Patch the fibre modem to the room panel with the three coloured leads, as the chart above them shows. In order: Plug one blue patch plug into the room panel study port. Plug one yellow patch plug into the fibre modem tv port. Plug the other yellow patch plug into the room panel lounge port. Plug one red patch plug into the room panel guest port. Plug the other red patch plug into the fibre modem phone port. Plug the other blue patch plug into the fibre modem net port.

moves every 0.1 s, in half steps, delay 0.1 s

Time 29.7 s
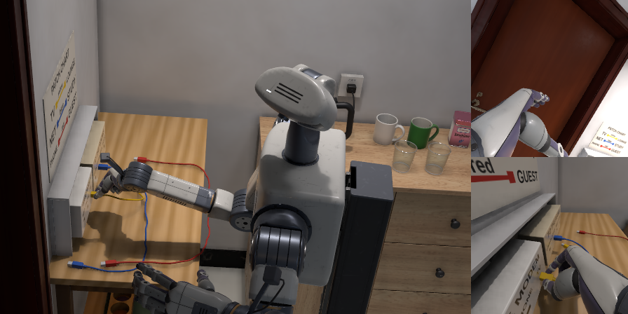C533 R424827692437577500503502600000t513538623i515561626m507545563r490543556l478542551e534811663 L491716492458524588589532533096t515512623i521394624m504394625r487393622l472396602e535795470

R499500499t501499500i500501500
R500500500t501497500i500503500
R501496501t500495500i499505500
R509480505t501488500i499509499m500499505r500500503l500498504
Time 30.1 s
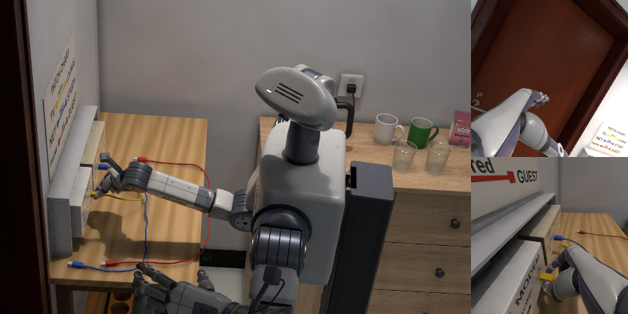C533 R424826692437577500503502600005t514534623i515564626m507545563r490543556l478542551e534812663 L491716492458524588589532533096t515512623i521394624m504394625r487393622l472396602e535795470

R517464513t501489501i499507499m500499504r500499503l500499503
R524462542500502500500t501493501i500503500m500499508r500498507l501498506
R525474570500504500500m500500504r500499503l500499503
R523488593500506500500m500501504e516486545
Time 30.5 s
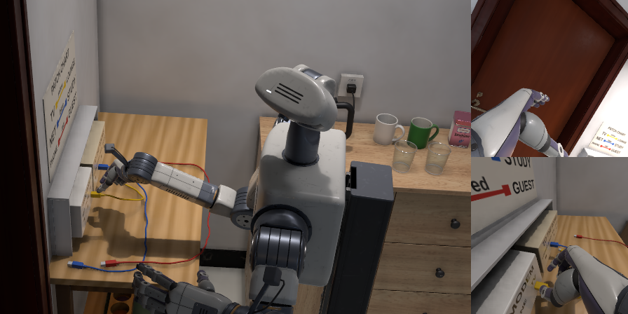C533 R428820699436577501504502600018t514524624i515571626m507543570r490541562l479540556e536811666 L491716491458523588589532533096t515512623i521394624m504394625r487393622l472396602e535795470

R521496601501506501500m500500502r500500502l500500502e516484550
R520500605501506501500t501500500i500499499m500500502e513482548
R519500603501506501500m499500502e512482543
R519500603503506500500m499500502r500500502l500500502e509480541
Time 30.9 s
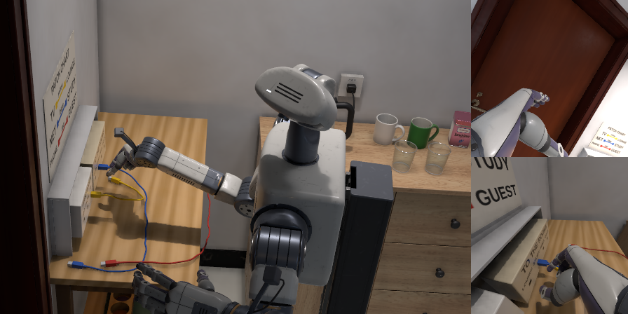C533 R432820717436577504508502600018t515524625i515569625m507544572r490541563l478539558e539808674 L491716492458524588589532533096t515512623i521394624m504394625r487393622l472396602e535795470

R521502604503508500500e507480539
R519510603501508501500m500500501r500500502e504482537
R518524593501506501500e505484530
R514554567501506501500r500499501e503494511
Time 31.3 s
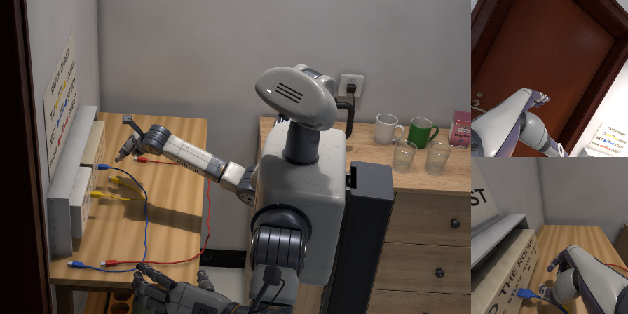C533 R436822740436576508513501599017t515524624i515570625m506544574r490541565l478539559e540804683 L491716492458524588589532533096t515512623i521394624m504394625r487393622l472396602e535795470

R508580535500506500500e500506492
R504584501500506500500e501516476
R501568476e502518469
R501540460e506516470
